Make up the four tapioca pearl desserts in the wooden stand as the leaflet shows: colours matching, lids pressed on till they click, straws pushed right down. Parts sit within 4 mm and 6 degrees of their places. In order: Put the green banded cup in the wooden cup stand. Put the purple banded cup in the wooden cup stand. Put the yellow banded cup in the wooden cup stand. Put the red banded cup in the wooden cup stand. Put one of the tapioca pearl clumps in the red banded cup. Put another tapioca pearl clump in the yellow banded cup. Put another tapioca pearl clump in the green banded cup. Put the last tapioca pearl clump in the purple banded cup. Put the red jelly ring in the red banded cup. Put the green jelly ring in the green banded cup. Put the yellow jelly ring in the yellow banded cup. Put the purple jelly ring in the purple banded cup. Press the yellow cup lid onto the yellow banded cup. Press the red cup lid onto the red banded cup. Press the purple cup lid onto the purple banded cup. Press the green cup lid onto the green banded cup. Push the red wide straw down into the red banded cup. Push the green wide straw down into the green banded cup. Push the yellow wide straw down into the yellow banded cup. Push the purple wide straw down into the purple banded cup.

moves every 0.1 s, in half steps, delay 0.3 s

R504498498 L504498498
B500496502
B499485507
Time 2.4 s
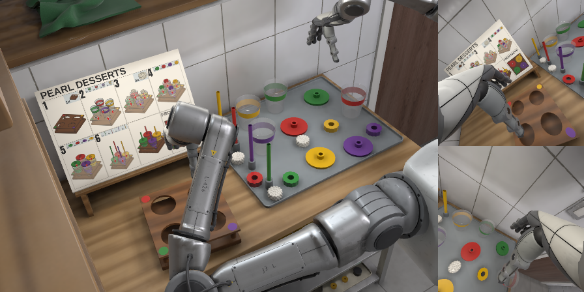C542 R565698566500600500460500592103t509490633i525612635m507613635r489613631e659671547 L466706466500600500540500408104t509510633i525388635m507387635r489387631e473703368

B498471514
B497458521
L512492501 B496447526
B496440529
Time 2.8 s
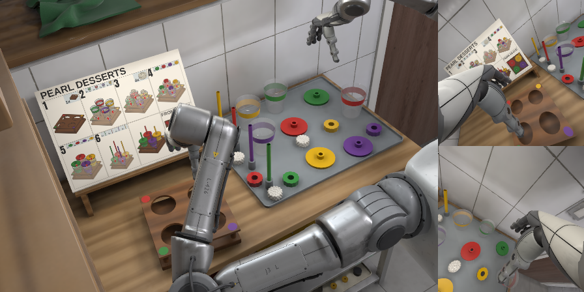C542 R567698567501600500458500591103t509490633i525612635m507613635r489613631e662671549 L471707464501600500542500409104t509510633i525388635m507387635r489387631e480703367

B496439529
L498500499 B497441529
B497447526
B497456522
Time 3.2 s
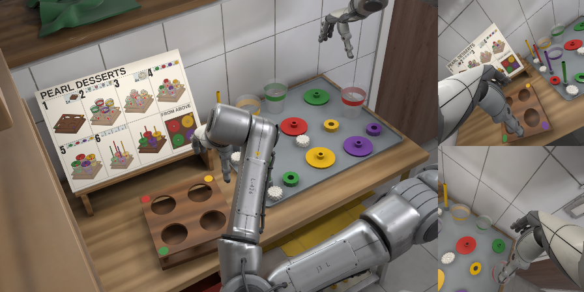C542 R578698571500600500451500587103t509490633i525612635m507613635r489613631e673671560 L490706460500600500549500413104t509510633i525388635m507387635r489387631e506703363

B498468515
B499482508
hold
hold
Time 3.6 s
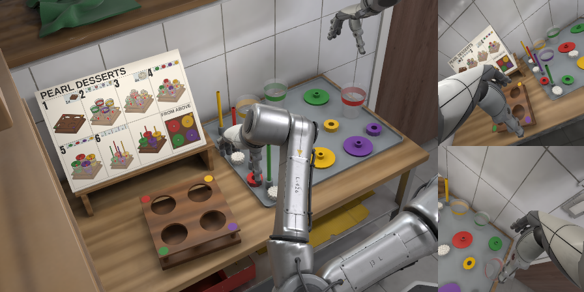C542 R585698574500600500446500584103t509490633i525612635m507613635r489613631e680671570 L504706458500600500554500416104t509510633i525388635m507387635r489387631e527703362

hold
hold
hold
hold
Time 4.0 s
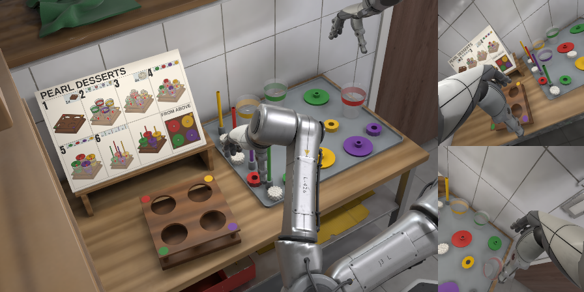C542 R584698574501600500445500584103t509490633i525612635m507613635r489613631e681671571 L504707458501600500555500416104t509510633i525388635m507387635r489387631e528703363

hold
hold
R503500500
R504508501e497512500 L504508498e499508502
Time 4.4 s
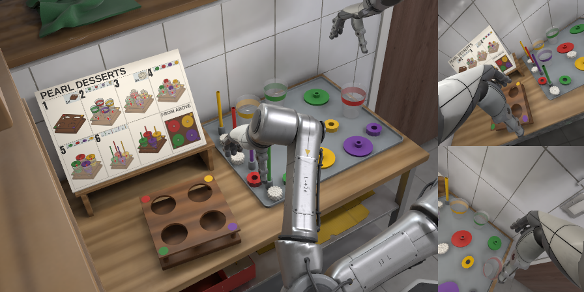C542 R585698574500600500445500584103t509490633i525612635m507613635r489613631e681671571 L505706458500600500555500416104t509510633i525388635m507387635r489387631e528703363

R506526499e497528500 L506524499e499524502
R503542500e497542500 L504542501e500540500
R503546500e497546500 L502546501e500542500
R503542500e497542500 L501542498e500540500
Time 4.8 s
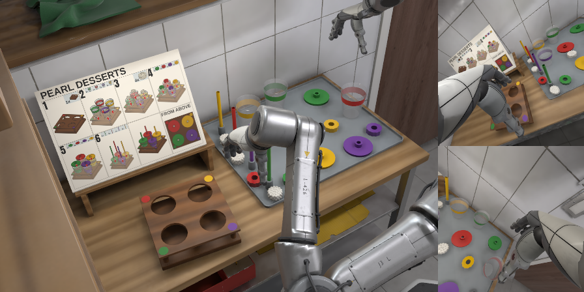C542 R585702574500600500445500584103t509490633i525612635m507613635r489613631e682674571 L505710458500600500555500416104t509510633i525388635m507387635r489387631e528706363

R503536500e498538499 L504532498e499536502
R503536500e496540499 L504532498e498536503
R503534500e496540499 L503532500e498534503
R503524500e497534498 L503524500e496526502
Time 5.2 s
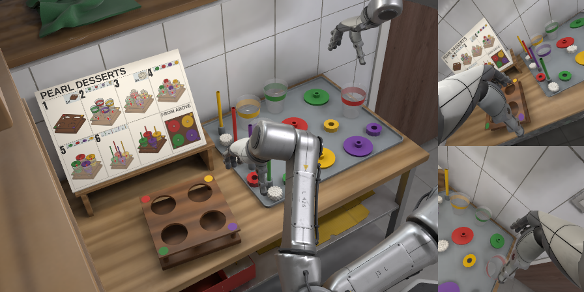C542 R585710574500600500445500584103t509490633i525612635m507613635r489613631e682682571 L505718458500600500555500416104t509510633i525388635m507387635r489387631e529715362

Le497510500
R504498498
hold
hold
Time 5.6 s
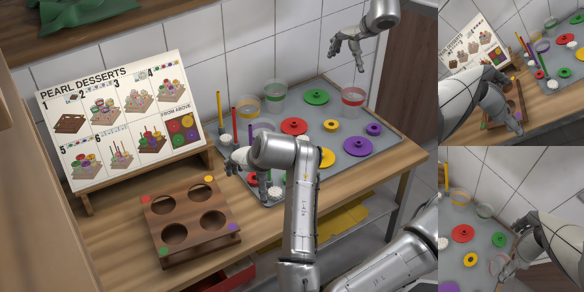C542 R585716574500600500445500584103t509490633i525612635m507613635r489613631e681689571 L505724458500600500555500416104t509510633i525388635m507387635r489387631e528721362

hold
hold
Li498500500m499513500r500505501
L503498500i495500500m498542489r499529498
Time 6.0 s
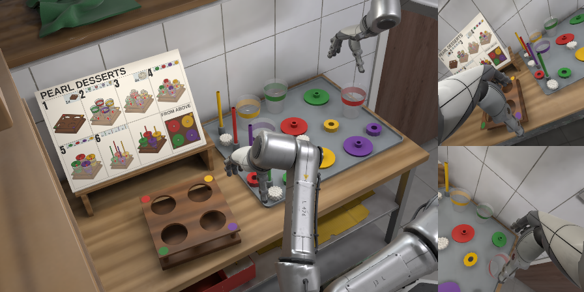C542 R585715574500600500445500584103t509490633i525612635m507613635r489613631e681688571 L505723458500600500555500416104t509510633i525388635m507387635r489387631e528720362

Li493500500m500559463r499563474
Li494500500m501545449r500560447
Lm502520461r505531450
Lr501507473
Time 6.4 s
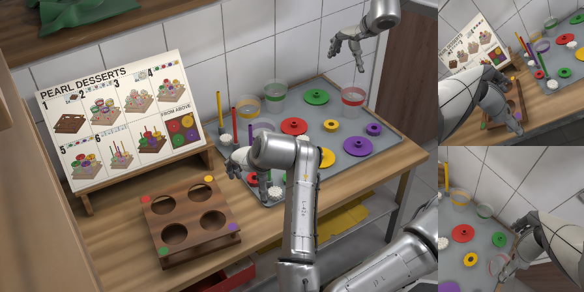C542 R585715574500600500445500584103t509490633i525612635m507613635r489613631e681688571 L505724458500600500555500416084t509510633i520387635m504433620r484426626e528720362

Lm500501495r500501492
Lr500500494
hold
hold
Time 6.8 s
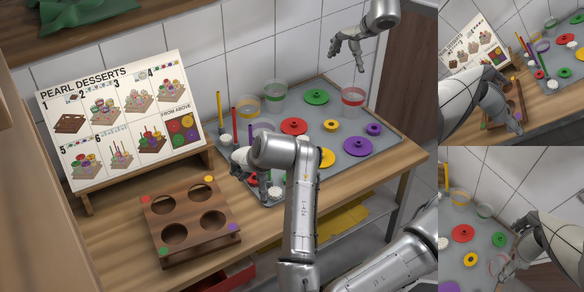C542 R585715574500600500445500584103t509490633i525612635m507613635r489613631e681688571 L505724458500600500555500416073t509510633i517388634m506453581r489458576e528720362

R536498522500494500500 L502496514t501497501i500503501
R568498543500488500500 L500494534
R584498554499484502500 L496490569
R584500554499484502500 L492488596e471414550
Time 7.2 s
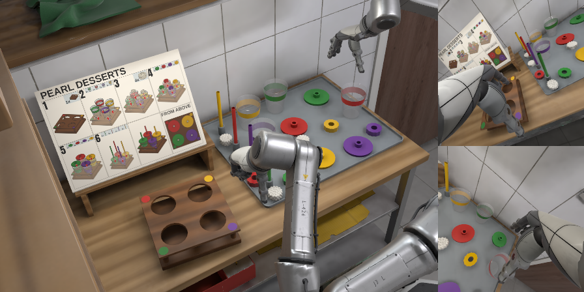C542 R587715575501600500444500583103t509490633i525612635m507613635r489613631e684689571 L504724459501600500555500416073t509510633i517389634m506453580r489457571e528719363

R580500554500484500500 L491490603e467424568
R577500551500484500500 L494494600e463474584
R578498550498484499500e542512504 L501496603504498501500e457522610
R580498549498486499500e573518499 L509498609
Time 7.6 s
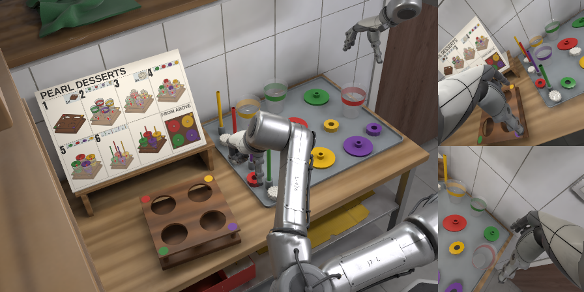C542 R606715588500600500433500575103t509490633i525612635m507613635r489613631e704692574 L503722479501600498555498416069t509507634i517391635m506453580r489457571e522703373

R583500553500486500500 L516500613
R584498552500484503500 L522500613
R582498550499484502500 L524502612
R578500550498486499500 L526506611
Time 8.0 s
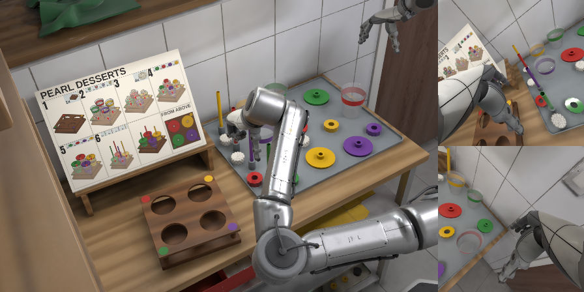C542 R620715597501600500427500568103t509490633i525612635m507613635r489613631e720695574 L504722499501600499556499417069t509507634i517391635m506453580r489457571e515709397

R551500532500490500500 L527508609
R520498510500496500500 L528510607
L529510606
R500498497 L530510604
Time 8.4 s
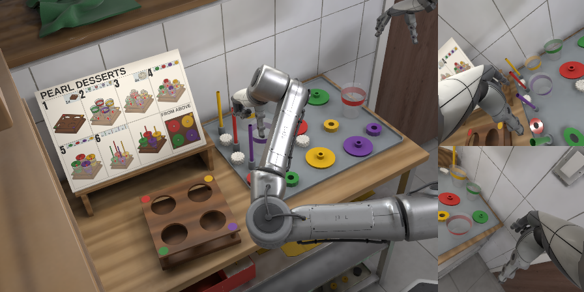C542 R635715607500600500420500560103t509490633i525612635m506613635r489613631e733698572 L509724522501600499555499417069t509507634i517391635m506453580r489457571e514714422

L533510606
L536510606
L536512606
L536512603
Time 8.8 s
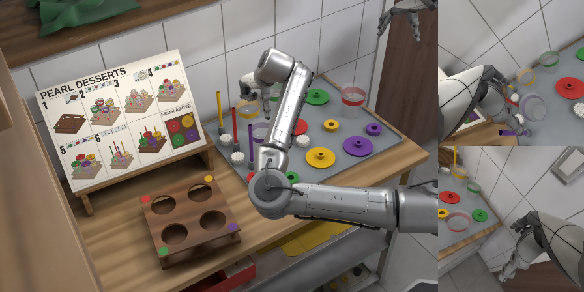C542 R636715607500600500420500560103t509490633i525612635m506613635r489613631e733697571 L516727548501600499555498417069t509507634i517391635m506453580r489457571e518715445

L536512603502500504500
L536514603
L539514603
L538516600
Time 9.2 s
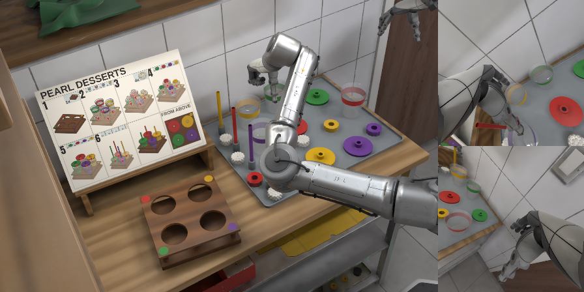C542 R636715607500600500420500560103t509490633i525612635m506613635r489613631e733697572 L522729567501600499555499417069t509507634i517391635m506453580r489457571e527714465

L535522590
L530530577
L520532550
R498496496 L511530523
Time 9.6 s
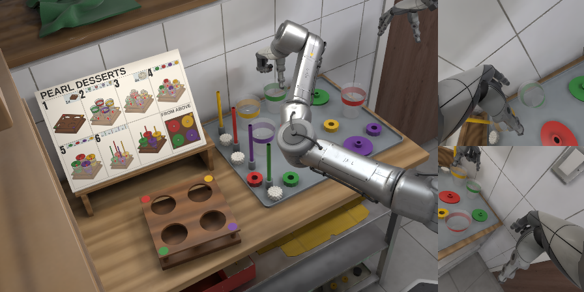C542 R636715607500600500420500560103t509490633i525612635m506613635r489613631e733697572 L530733588500600499555499417069t509507634i517391635m506453580r489457571e541712483

L502526504
L500522497
L500512497
L501504498
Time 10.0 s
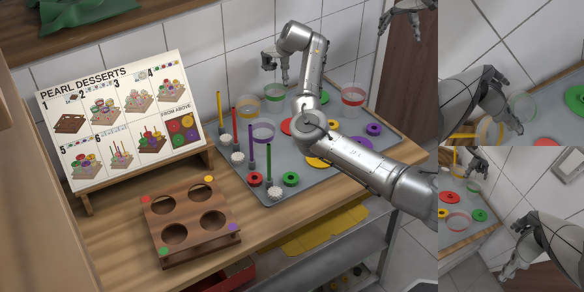C542 R636715607500600500420500560103t509490633i525612635m506613635r489613631e733697572 L532740595500600499555500417069t509507634i517391635m506453580r489457571e547714488

hold
hold
hold
hold
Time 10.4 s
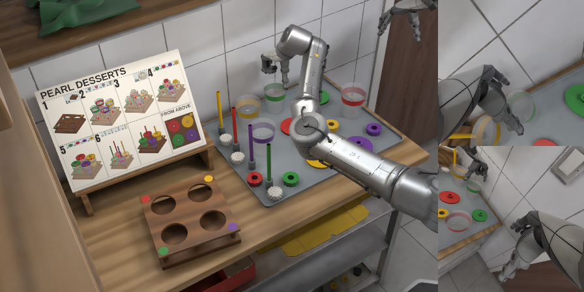C542 R636715607500600500420500560103t509490633i525612635m506613635r489613631e733697572 L532741596500600500555500417069t509507634i517391635m506453580r489457571e547715488

R499496494 L499496494
L500496493
R499496494 Le499490502
hold
L500496497
hold
L500506497
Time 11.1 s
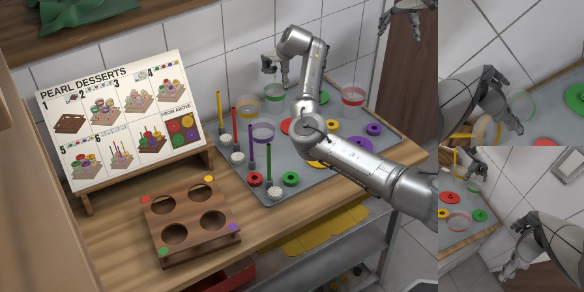C542 R636715607500600500420500560103t509490633i525612635m506613635r489613631e733697572 L532741595499600500555500417069t509507634i517391635m506453580r489457571e546714487

L500526497
L498542496
L498548496
L501538496
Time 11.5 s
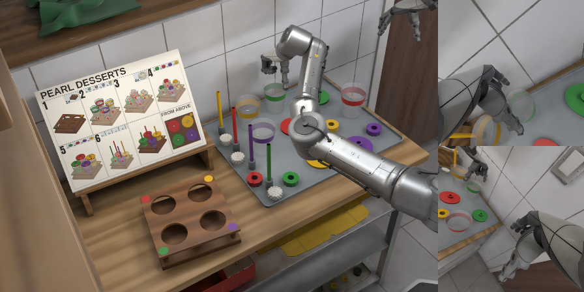C542 R636715607500600500420500560103t509490633i525612635m506613635r489613631e733697572 L532743595500600500555500417069t509507634i517391635m506453580r489457571e546715487

L501524496
L500508497
hold
hold
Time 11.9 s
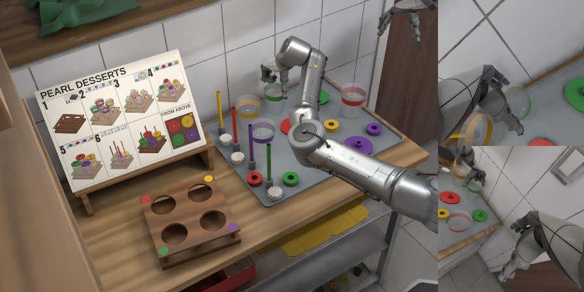C542 R636715607500600500420500560103t509490633i525612635m506613635r489613631e733697572 L532752595500600500555500417069t509507634i517391635m506453580r489457571e546720486

L501498496i500502500
Lt501497500i500506500
Lt501496500i500506500
Li500505500
Lt501497500i500506500
Lt501496500i500506500
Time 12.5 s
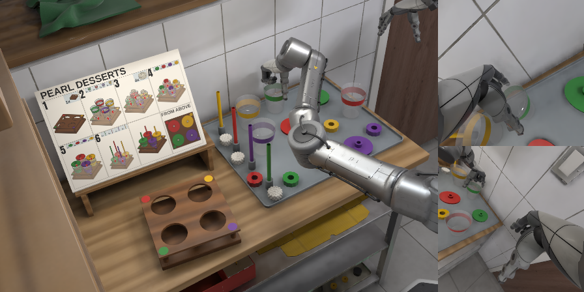C542 R636715607500600500420500560103t509490633i525612635m506613635r489613631e733697572 L532752595500600500555500417063t510504634i517397635m506453580r489457571e546720486

Li500505500
Lt500499500i499501500
Lt500497500i500505500m500500499
Lt500492501i500509501m500500497r500499497
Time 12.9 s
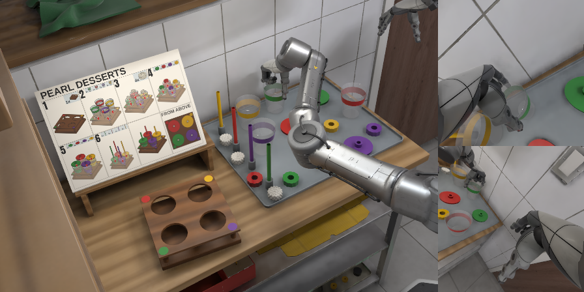C542 R636715607500600500420500560103t509490633i525612635m506613635r489613631e733697572 L532752595500600500555500417057t510501634i517402635m506453580r489457571e546720486

Lt500488501i501513500m501500496r500500497
L500488497t500489501r500500497
L500476497t500488501i501512500m500500497r500500497
L500444493t500488501i500512500m500500497r500500497
